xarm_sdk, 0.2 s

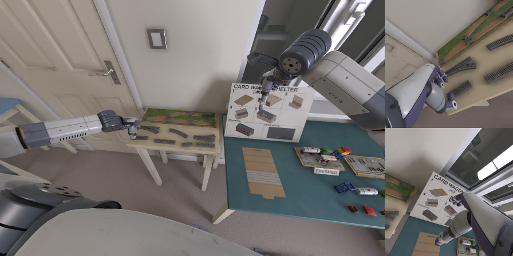R 617 -102 307, 0 0 -100, 100 0 0, 96, tips 15 -12 123, 21 106 124, 4 106 125, -13 107 122, -28 104 102. L 472 466 48, 0 0 -100, -97 -26 0, 17, tips 17 -24 106, 17 -69 107, 6 -44 75, -10 -40 66, -21 -39 59. Camera 125 25 607, 64 21 -74, 31 -95 0
right.set_servo_cartesian([616.5, -102.3, 307.3, -180.0, 0.0, 90.0])
right.set_gripper_position(850)
right.move_thumb(15.0, -12.0, 123.1)
right.move_index(21.1, 105.6, 124.2)
right.move_middle(4.0, 106.3, 125.3)
right.move_ring(-12.5, 106.7, 121.6)
right.move_little(-28.1, 104.4, 102.2)
left.set_servo_cartesian([472.1, 465.8, 48.5, 179.8, 0.0, -75.0])
left.set_gripper_position(152)
left.move_thumb(17.2, -24.1, 106.4)
left.move_index(17.2, -68.8, 107.4)
left.move_middle(6.0, -43.6, 74.7)
left.move_ring(-10.1, -39.7, 65.9)
left.move_little(-21.5, -39.2, 59.2)

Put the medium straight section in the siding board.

right.set_servo_cartesian([616.3, -102.4, 307.4, -180.0, 0.0, 90.1])
left.set_servo_cartesian([471.8, 466.8, 26.5, 180.2, 0.1, -74.2])
left.set_gripper_position(149)
left.move_thumb(17.4, -24.7, 106.6)
left.move_index(17.1, -69.0, 107.4)
left.move_middle(6.0, -43.7, 75.1)
left.move_ring(-10.1, -39.9, 65.4)
left.move_little(-21.6, -38.6, 59.5)
